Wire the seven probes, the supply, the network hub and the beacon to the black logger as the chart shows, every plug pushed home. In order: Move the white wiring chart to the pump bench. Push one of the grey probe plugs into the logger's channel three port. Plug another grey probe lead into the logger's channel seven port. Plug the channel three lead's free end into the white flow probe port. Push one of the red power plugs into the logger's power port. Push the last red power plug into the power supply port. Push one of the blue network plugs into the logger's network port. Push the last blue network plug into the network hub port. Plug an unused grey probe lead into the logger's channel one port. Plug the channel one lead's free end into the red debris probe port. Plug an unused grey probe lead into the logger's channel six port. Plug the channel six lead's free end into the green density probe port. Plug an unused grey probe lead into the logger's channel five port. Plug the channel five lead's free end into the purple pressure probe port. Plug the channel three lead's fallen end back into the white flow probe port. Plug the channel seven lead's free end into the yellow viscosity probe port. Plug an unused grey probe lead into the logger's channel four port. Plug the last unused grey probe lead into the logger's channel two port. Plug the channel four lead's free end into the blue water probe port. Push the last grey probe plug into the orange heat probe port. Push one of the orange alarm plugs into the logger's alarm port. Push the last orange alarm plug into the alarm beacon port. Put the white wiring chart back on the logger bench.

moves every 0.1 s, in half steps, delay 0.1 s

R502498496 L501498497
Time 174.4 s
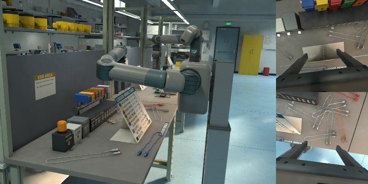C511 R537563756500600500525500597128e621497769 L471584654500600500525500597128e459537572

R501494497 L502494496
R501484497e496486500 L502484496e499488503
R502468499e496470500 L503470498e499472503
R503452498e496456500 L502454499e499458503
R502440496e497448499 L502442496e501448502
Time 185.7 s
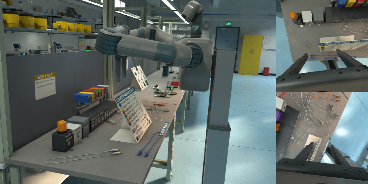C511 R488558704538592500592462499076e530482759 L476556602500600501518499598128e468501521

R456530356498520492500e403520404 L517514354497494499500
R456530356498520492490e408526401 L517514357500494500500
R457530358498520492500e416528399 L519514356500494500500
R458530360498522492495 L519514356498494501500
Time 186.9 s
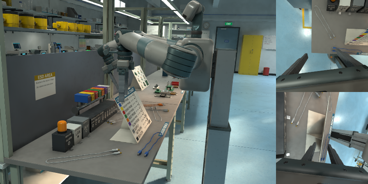C511 R476576653547587488585451478051e499494723 L484564525500600501507499600128e535514461

L506502459
hold
hold
hold
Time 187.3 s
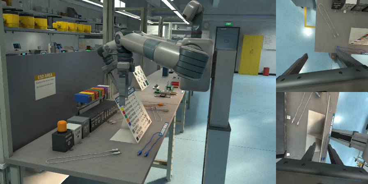C511 R475576653547587488585451478051e499494723 L485565517500600501505499600128e544515458

hold
L503498501
hold
R504498502
R504498507 L504496502
hold
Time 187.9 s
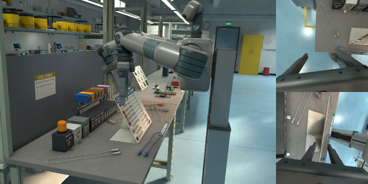C511 R475576653547587488585451478051e499494723 L485565517500600500505500600128e544515458

hold
hold
hold
R511514498500500500503
R521530497500500500494e497512499
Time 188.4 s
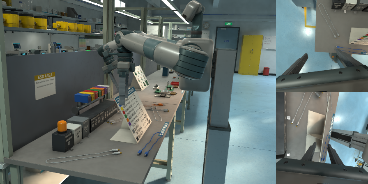C511 R476576654547587488585451478051e499494723 L485565517500600500505500600128e544515458

R532546495e497520502
R534550494500500500492e497522502
R534554494
R531552493500500500494
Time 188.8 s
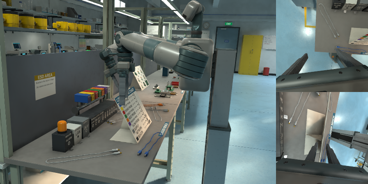C511 R480583653547587488584451478037e499497724 L485565517500600500505500600128e544515458

R529546494
R526538496
R518524499
hold
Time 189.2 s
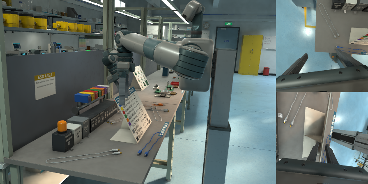C511 R485592651547587488584451478031e498502724 L485565517500600500505500600128e544515458

hold
hold
R501498502498500501470
hold
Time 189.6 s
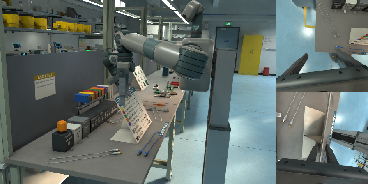C511 R485593651547587488584451478031e498502725 L485565517500600500505500600128e544515458

hold
hold
hold
R503500501
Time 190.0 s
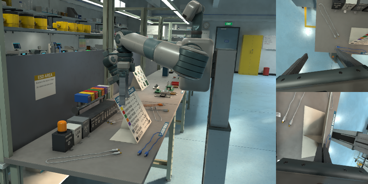C511 R485593651548587488584450478003e498503725 L485565517500600500505500600128e544515458

hold
hold
R503482501 L504498502
R503462501
R502440503
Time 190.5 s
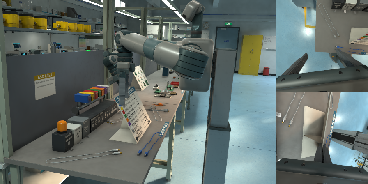C511 R485592651547587488585451478003e498502725 L485565517500600500505500600128e544515458

R506432510
R514444543499492498500e519466524
R522464580499484498500
R530484613499478498500
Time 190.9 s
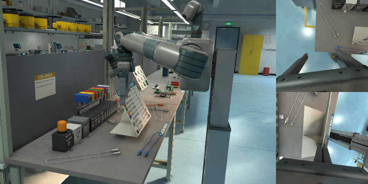C511 R486582655547588489585452480003e501496728 L485565517500600500505500600128e544515458

R533492629500476500500
R535496635500476500500
R536496634501476497500e556494574
R538498633501474497500
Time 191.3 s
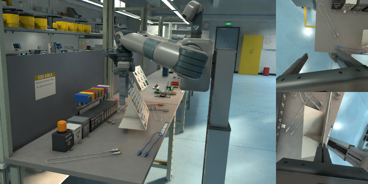C511 R492581678548588496588452494003e509494741 L485565517500600500505500600128e544515459

R535496633501474497500
R534498634502474499500
R535496635501474497500
R535498635499474498500e570502563
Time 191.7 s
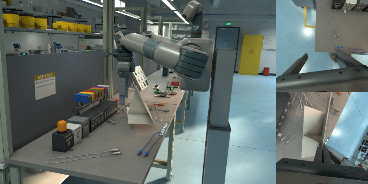C511 R498581702548588505587452508003e521493755 L485565517500600500505500600128e544515458

R536498634499474498500e573500559
R536496634500476500500
R534496634502476499500
R535496635501476497500
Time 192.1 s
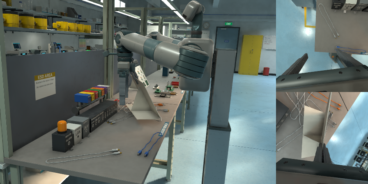C511 R504581726546588512585452522003e535494766 L485565517500600500505500600128e544515458

R534498634501474497500
R534498634502474499500e576508541
R534498634502474499500e575506536
R534496634502474499500e576508534
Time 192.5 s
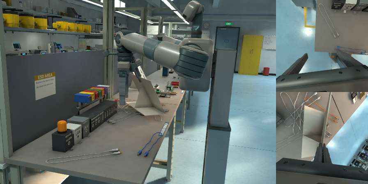C511 R509581750544588519580452536003e549496775 L485565517500600500505500600128e544515458

R534496634502474499500e577512531
R532496635502476499500e575514527
R532496635502476499500e572512522
R532496635501476497500
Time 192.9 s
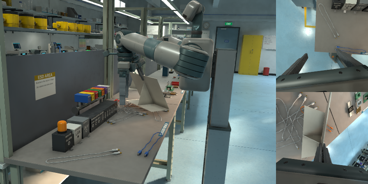C511 R515581774540588526573452548003e564498781 L485565517500600500505500600128e544515458

R532496635502474499500
R532496635502474499500
R534496634502474499500e561518512
R533496632502474499500e557522510
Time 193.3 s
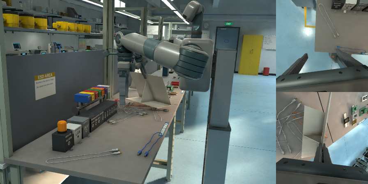C511 R521581798535588532564452560003e578502785 L485565518500600500505500600128e544515458

R531496633502474499500e549524508
R531496633502476499500
R529494634502476499500
R529494634503474501500
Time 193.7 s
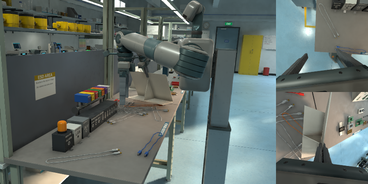C511 R526581822530588537554452570003e588506787 L485565518500600500505500600128e544515458

R530494631503474501500
R533494632503474501500
R530494631503474501500
R530494631504474500500
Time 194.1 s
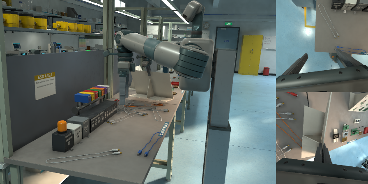C511 R532581846523588541542453578003e594509787 L485565518500600500505500600128e544515459

R527496623504476500500
R521510597504482500500
R512524563504488500500
R506534529
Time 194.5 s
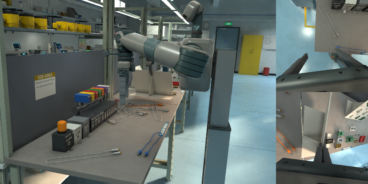C511 R536583867517588544531453583003e594511787 L485565518500600500505500600128e544515459

R502534511502498499500
R500528500
R502522499
R501520497
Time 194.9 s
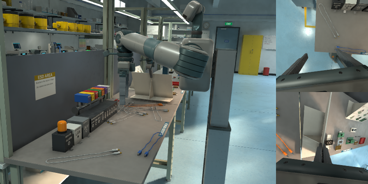C511 R537589869516588545529452583003e591512787 L485565518500600500505500600128e544515459

R501518497
R501512497
R501504497502500499500
hold
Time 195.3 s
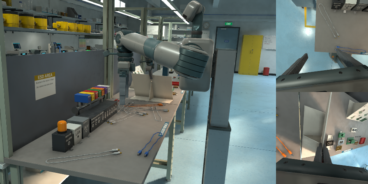C511 R537593869516587546529451582003e591514787 L485565518500600500505500600128e544515459

hold
hold
R502500499497500499537
hold
hold
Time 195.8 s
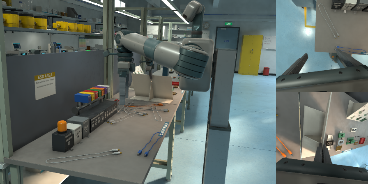C511 R537593869516587546529451582015e591514787 L485565518500600500505500600128e544515459

R503498498500500500500
R503488493
R499476487
R494458478
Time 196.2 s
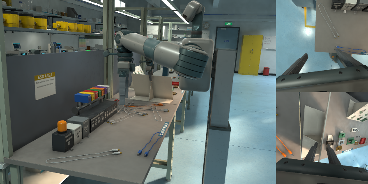C511 R537593869517587545529452582040e591514787 L485565518500600500505500600128e544515459

R491442470
R490432464
R489426462
R490432464e511482498
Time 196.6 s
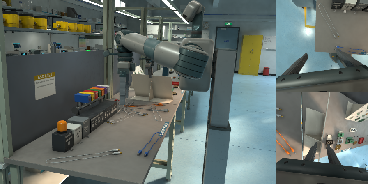C511 R535584865516587546529451582040e594512787 L485565518500600500505500600128e544515459

R492446472e506484499
R498464480e500488500 Le497506499
hold
R500492496
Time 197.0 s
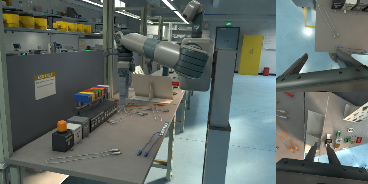C511 R533574859516587546529451582040e596510787 L485565518500600500505500600128e544515459

hold
hold
R503498498
R498500489499498503500
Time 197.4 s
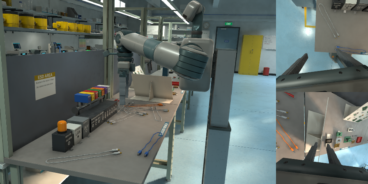C511 R533573859517587545529452582040e596509787 L485565518500600500505500600128e544515459

R491506473499494503500
R477514446497488507500
R463522419496480509500
R452530396493474511503
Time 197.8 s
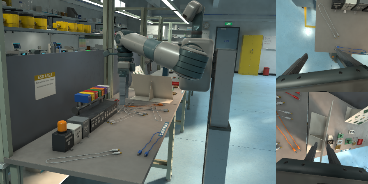C511 R530575853512588545526453584040e598510787 L485565518500600500505500600128e544515459

R444534380492472514500
R439538371490470515494
R437538368490470515500
R436538366488468514495
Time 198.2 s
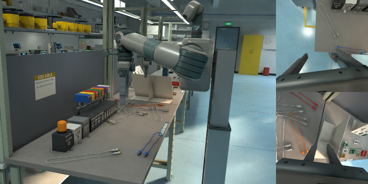C511 R520582832497590543515458590037e604513787 L485565518500600500505500600128e544515459

R438538365488468514500
R439540364485468514500e489496502 Le498502501
R439538364485470514500e479494501
R438538362485470514500e471492501 L502498499
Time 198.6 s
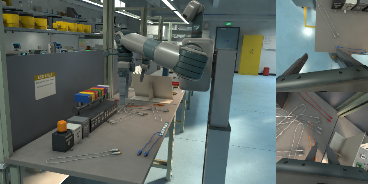C511 R508589808482592534500465594036e605514787 L485565518500600500505500600128e543516459

R438538362487470513503e464494503
R438538362487470513497e454494502
R439538364484470512500e447494501
R441538363484470512500e441494498 Le502496499
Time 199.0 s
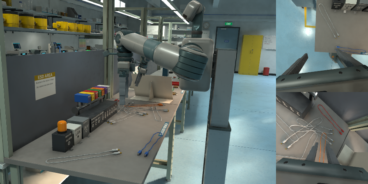C511 R497596783470593523485472595033e599513787 L485565518500600500505500600128e543516459

R441538363484470512500e431496497
R441538363483470510500e426498498
R443538362483470510500e419504493
R442536360483470510500e412502490
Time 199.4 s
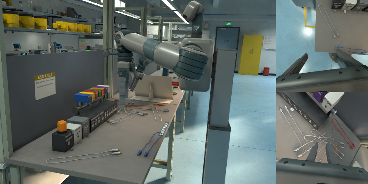C511 R486603759461592508470479593033e587512787 L485565517500600500505500600128e543516459

R442538360482472509503
R442536360482472509497
R443536362482472509500
R445536362482472509496e401524471
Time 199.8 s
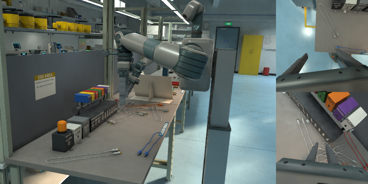C511 R475610734457590491455487588033e570514784 L485565517500600500505500600128e543515459

R445536362481472507506e397524464
R445536362483474506500e396526460
R445536362481474504500
R448536370481476504500
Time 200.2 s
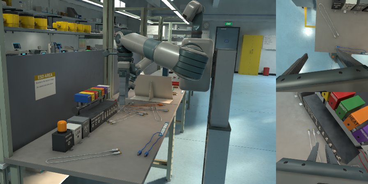C511 R465617710457586474441494580029e552518779 L485565517500600500505500600128e544516459

R453538383484478505500
R468540412489482504503
R483540448492490502500
R494532478497496502495
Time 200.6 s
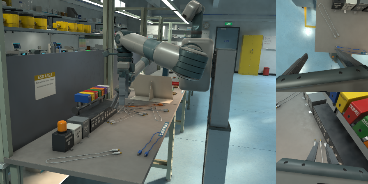C511 R457624690459583461431500572032e537525770 L485565517500600500505500600128e544515459

R500518496
hold
R501500502498500501500
hold
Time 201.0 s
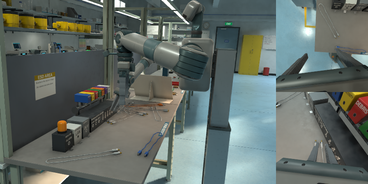C511 R457627688459582460430500572028e535528768 L485565517500600500505500600128e544515458

R501498502
hold
hold
hold
R497514495500494500497e477492486
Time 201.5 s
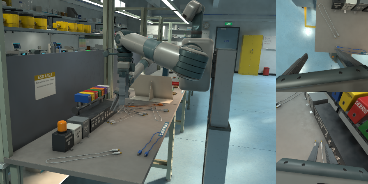C511 R456627688459582460430500572028e535528768 L485565517500600500505500600128e544515459

R489534490500486500490e464496475
R484558484500478500496e455518464
R478570483500476500500e454536458
R484566484500480500500e464544463
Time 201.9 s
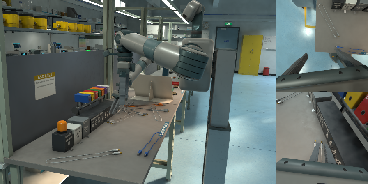C511 R454634686463582456424501565021e530528765 L485565517500600500505500600128e544516459

R489554490501486502500e476540472
R498544497
R500536500
R503524501500500500503
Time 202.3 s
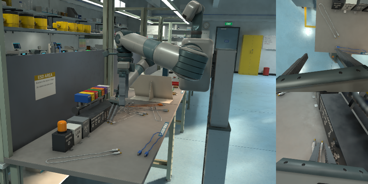C511 R452645685467582454419500558021e525536760 L485565517500600500505500600128e544516459

hold
hold
R500498500500500500496
R503496501500500500477
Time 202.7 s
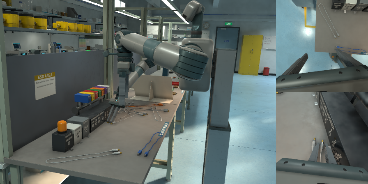C511 R452647685467582454419501558021e525538759 L485565517500600500505500600128e544516459

hold
R503498501
hold
hold
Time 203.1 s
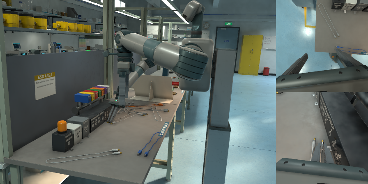C511 R452647685467582454419501558013e525538759 L485565517500600500505500600128e544516459

hold
hold
hold
hold
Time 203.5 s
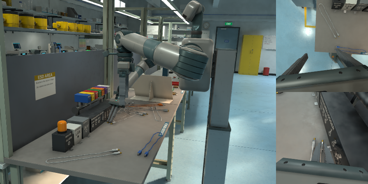C511 R452647685467582454419501558013e525538758 L485565517500600500505500600128e544516459

hold
hold
R504494502
R505480504
R508462509
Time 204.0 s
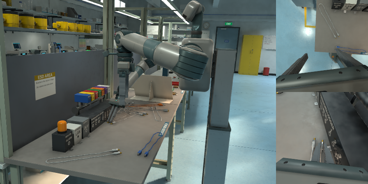C511 R452647685467582454419501558013e525538759 L485565517500600500505500600128e544516459

R512444512498502501500
R515434514500508500500
R516440516500518500500
R518456515500530500500e536492529
